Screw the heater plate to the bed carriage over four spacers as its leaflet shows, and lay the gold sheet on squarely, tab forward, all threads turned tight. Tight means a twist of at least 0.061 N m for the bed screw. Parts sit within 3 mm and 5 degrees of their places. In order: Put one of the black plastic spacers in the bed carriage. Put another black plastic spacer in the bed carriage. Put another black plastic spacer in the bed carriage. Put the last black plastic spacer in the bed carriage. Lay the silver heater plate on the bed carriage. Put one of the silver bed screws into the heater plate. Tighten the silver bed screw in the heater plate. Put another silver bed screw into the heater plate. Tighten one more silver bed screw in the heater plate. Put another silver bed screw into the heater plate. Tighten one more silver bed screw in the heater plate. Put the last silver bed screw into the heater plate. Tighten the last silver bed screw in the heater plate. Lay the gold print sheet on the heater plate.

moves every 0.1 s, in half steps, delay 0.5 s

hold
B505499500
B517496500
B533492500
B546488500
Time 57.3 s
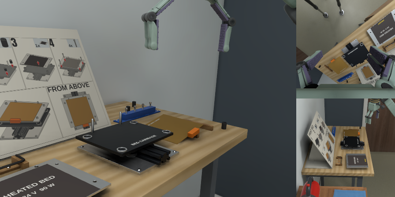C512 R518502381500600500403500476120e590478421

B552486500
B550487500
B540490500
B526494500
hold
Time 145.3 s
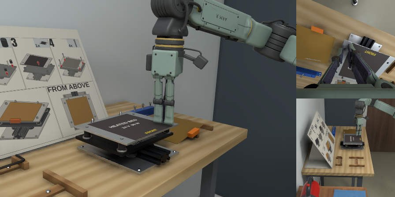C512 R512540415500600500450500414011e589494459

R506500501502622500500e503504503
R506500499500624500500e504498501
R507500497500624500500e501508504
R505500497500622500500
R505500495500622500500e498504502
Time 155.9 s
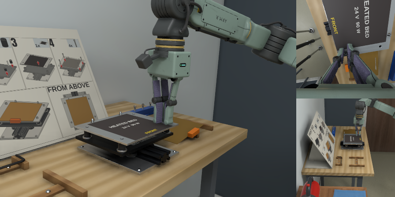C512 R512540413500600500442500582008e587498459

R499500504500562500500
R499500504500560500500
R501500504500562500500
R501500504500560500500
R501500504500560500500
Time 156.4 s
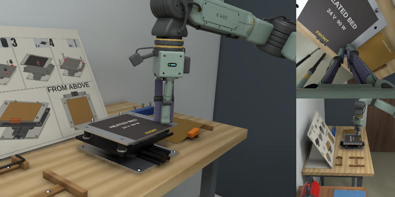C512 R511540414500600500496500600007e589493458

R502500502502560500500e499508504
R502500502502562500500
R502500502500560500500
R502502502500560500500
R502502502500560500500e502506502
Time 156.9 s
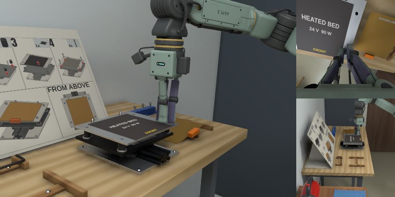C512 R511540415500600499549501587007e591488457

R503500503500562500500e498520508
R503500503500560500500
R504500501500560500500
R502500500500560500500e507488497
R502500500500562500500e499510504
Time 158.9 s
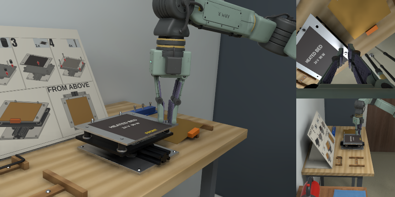C512 R512540416500600500591500542013e590494459

R499502494500394500500
R501502494500396500500e498496498
R501502494500394498500e503486497
R503502495500394500500
R503502495500400500500
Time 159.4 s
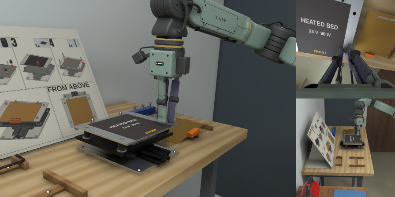C512 R511540415500600500526500596013e588498460

R502502498500438500500
R500502498500478500500
R500502500
hold
R500502500500504500487
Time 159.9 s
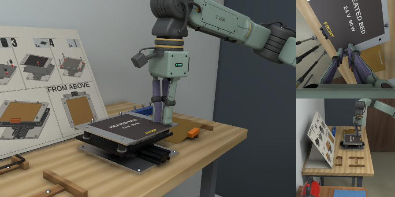C512 R512540413500600500437500578013e587499459

R500502502500526500500
R497502503500550500500
R497502503500560500500
R497502503500560500500
R499502504500562500500
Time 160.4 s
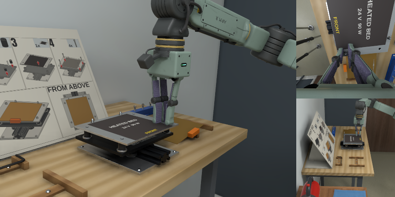C512 R512540413500600500430500571012e587500459

R499502504500562500500
R499502504500560500500
R499502504500562500500
R499502504500562500500
R501502504500562500500
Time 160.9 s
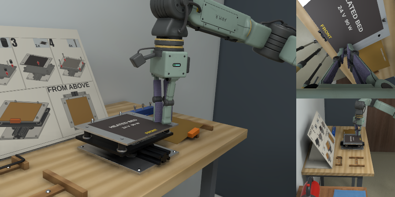C512 R511541414500600500474500596007e588496459

R501502504502562500500e506488499
R501502504500560500500
R502502502500544500500
R500502502500528500500
R500502502500520500500
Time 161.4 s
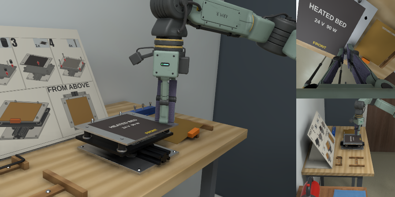C512 R511541414500600500529500596007e590491458

R500502500500520500500
R500502500502520500500
R500502502500522500500
R502502502500536500500e501508504
R502502502500548500500e499516506
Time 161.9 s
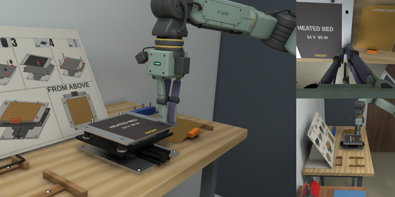C512 R512541415500600500562500579007e591489458

R502502502500542500500
R502502500500530500500
R500502500502522500500
R500502500500520500500
R500502500500518500500
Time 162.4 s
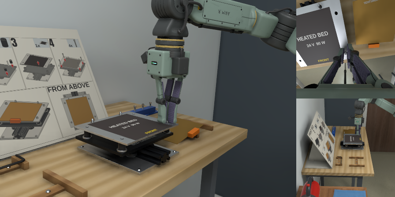C512 R512541415500600500582500557007e591490458

R500502500500520500500e502500500
R502502500500520500500
R500502500500520500500
R500502500500520500500
R500502500500520500500e499506504
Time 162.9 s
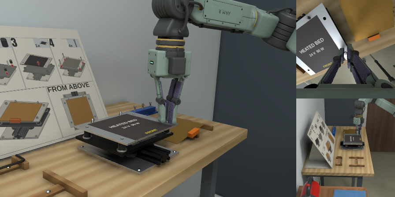C512 R512540416500600500593500537007e592488458

R500502500500518500500e496518507
R500502500500520500500e494520507
R500502500500520500500
R500502500500520500500
R500502500500520500500
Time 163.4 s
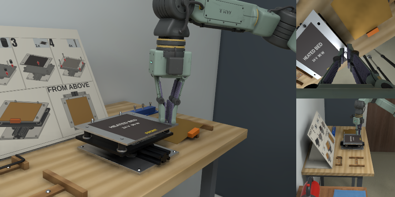C512 R513541416500600500598500519007e592488458

R500502500500520500500
R500502500500520500500
R500502500500520500500
R500502500500520500500
R500502500500520500500
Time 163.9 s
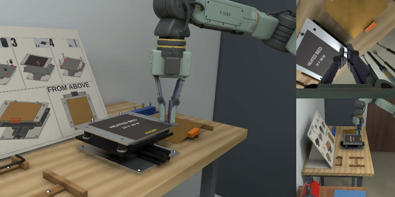C512 R513541416500600500600500500007e592489459

R500502500500520500500
R500502500500520500500
R500502500500520500500
R500502500500518500500e500500500
R500502500500512500500
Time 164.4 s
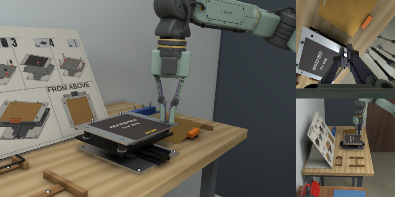C512 R513541416500600500598500482007e593488458

hold
hold
R498500502500458500510
R494500501500414500506
R494500501500396500500
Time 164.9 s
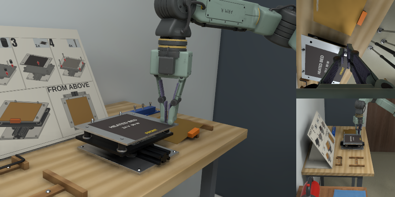C512 R513541416500600500594500466007e593487458

R494500499500394500500
R495502497502394500500e485534505
R495502495502396500500
R495502495500394500500
R497502497500396500500
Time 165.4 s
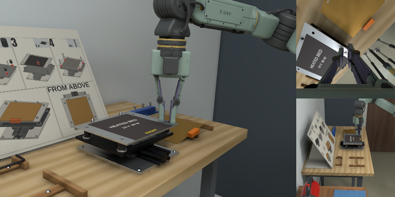C512 R513540416500600500599500514013e591491459

R497502495500394500500e494508499
R499502494500394500500e497496497
R501502494500394498500
R501502494500396500500
R501502494500394500500e500494498
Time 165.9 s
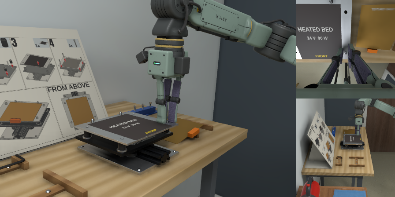C512 R511540415500600500545500589013e588498460

R503502495500400500500
R503502497500440500500
R500502500500476500500
hold
hold
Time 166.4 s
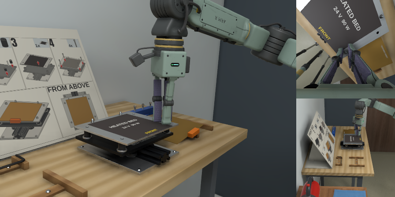C512 R511540413500600500451500587013e587498459

R500502502500526500487
R500502502500552500500
R497502503500564500500
R497500503500562500500
R497500503500562500500
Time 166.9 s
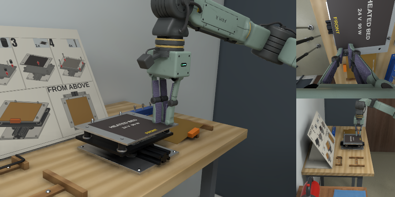C512 R512540413500600500429500570014e587499459

R499500504502560500500
R499500504502560500500
R499500504500562500500
R499500504500562500500
R499500504500558500500
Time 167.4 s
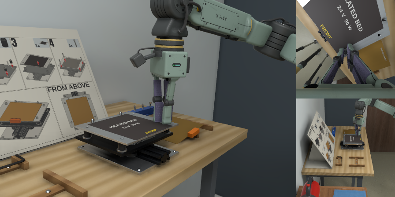C512 R511541414500600499474501596007e588495459

R499500504500544500500
R500500502500530500500
R500500502502522500500
R500500502502520502500
R500500502500520502500
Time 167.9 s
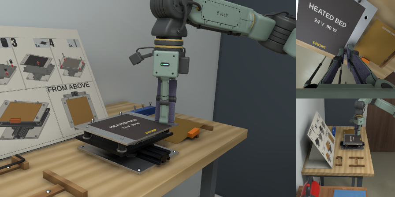C512 R511540414500600500528500596007e590490458

R500500502500520500500
R500500502500520500500
R500500502500520500500e498502500
R500500502500520500500e497512503
R500500502502520500500e495518505
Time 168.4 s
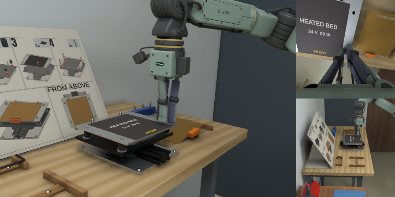C512 R511540415500600500550500587007e591488458

R500500500500496500500e500498500
hold
hold
hold
hold
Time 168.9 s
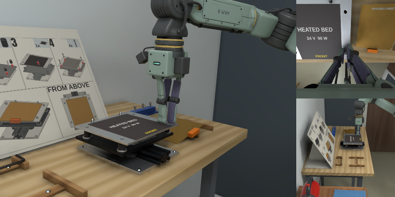C512 R512540415500600500565500576007e591489458

R500502500500512500500
R502502502502522500500e500508502
R502502502502526500500e495520505
R502502502500526500500
R500502502500522500500
R500502500500514500500
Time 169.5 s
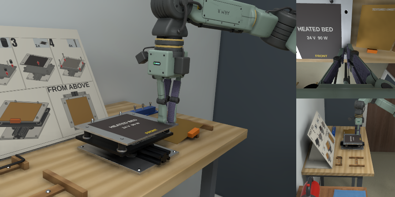C512 R512540415500600500561500579007e591488458

R500500500500500500500
hold
hold
hold
hold
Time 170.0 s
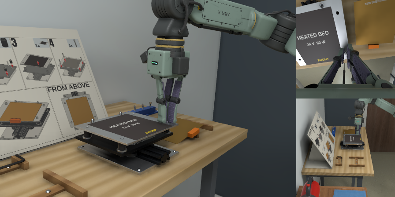C512 R512540415500600500576500565007e591490458

R500500500500500500510
R500500500500500500508
hold
hold
hold
hold
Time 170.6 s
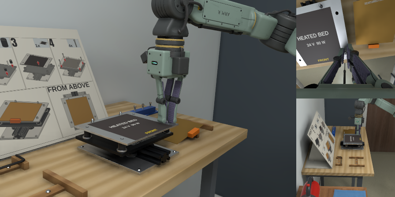C512 R512540415500600500575500566007e591490458

R496482511
R490464527
R481468559500498500500
R473488588500496500500
R470500604500494500500
R467502605500494500504
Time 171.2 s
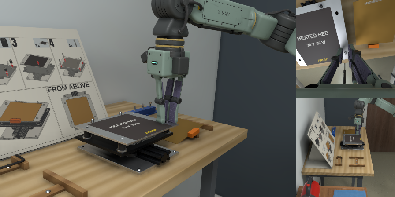C512 R512540415500600500575500566015e591489458

R468504603502496500500
R467506605502496500500
R467512605502494500500
R468514602502494500500
R468516600502496500500
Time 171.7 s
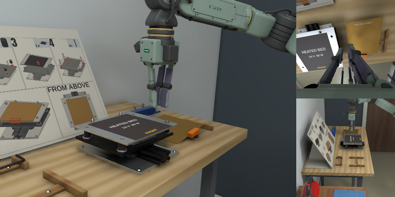C512 R505535435500600499573501568015e591491459

R470518594502496500500
R477524569
R487524540503498503500
R494516517
hold
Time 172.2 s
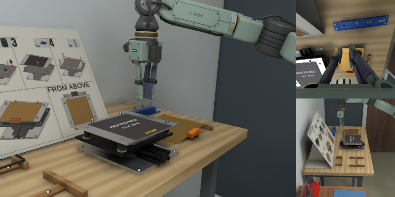C512 R497538463501600499570500572019e584495456

hold
hold
hold
hold
hold
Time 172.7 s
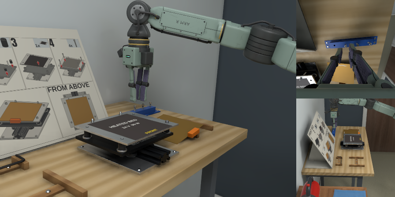C512 R493543475500600500569500573019e579499454

R498512500500500500496
R498524500
R500528500
R500522500
R500514500
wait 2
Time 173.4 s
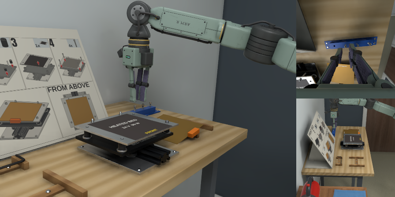C512 R493544475500600500569500573017e579500455

R500498500500500500493
hold
hold
hold
R500500500500500500497
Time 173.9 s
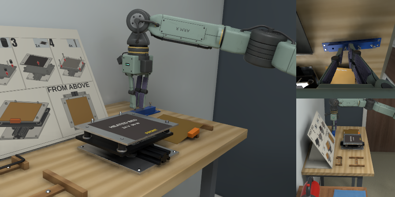C512 R493548475500600500569500573015e580501456

hold
hold
R500482500
R500460498
R499444494500498500500
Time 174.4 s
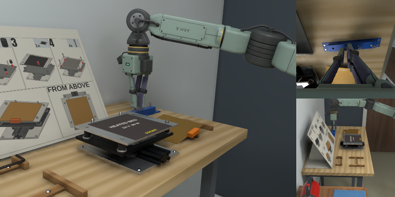C512 R493548475500600500569500573007e580501455

R495440487500492500500
R487452456500478500500
R478468424500464500500
R473476406500456498500
R472478404500456498500
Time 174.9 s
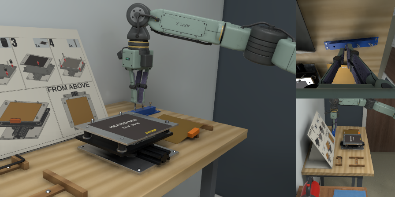C512 R493541475500600500568500573007e579498454

R470480402500454500500
R472482404500454500500
R473486406498454500500
R472490404498454500500
R470494402498454500500
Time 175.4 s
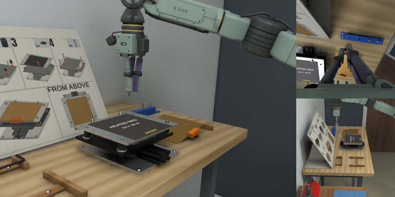C512 R487532456500600500542500591007e574493448

R470496402500454500500
R472500402500454500500
R473502404500456500500
R473504408498456500500
R473506415498460502500
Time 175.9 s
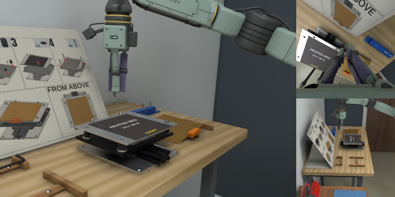C512 R480528430500600500501500600007e566492439

R480512439500472502500
R489518465500482500500
R497514485500492500500
hold
hold
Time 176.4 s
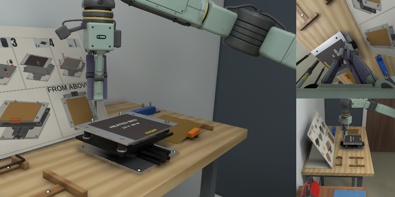C512 R472529405500600500461501592007e557492426

hold
hold
hold
hold
R500502500
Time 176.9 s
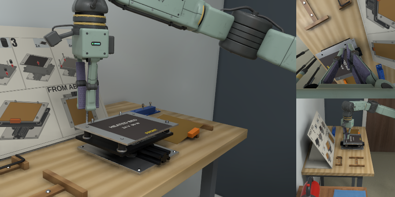C512 R471531400500600500454500589007e555494424

R498504500
R498508500
R500510498
R502510500
R500510500
R500510500
R500510500
R500510502
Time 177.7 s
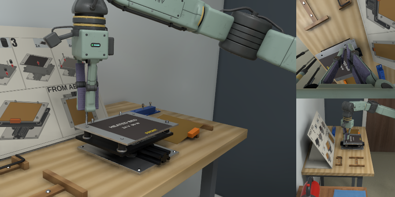C512 R471533400500600500454500589007e555494425

R500512500
R500512500
R500510500
R500510500
R500510500
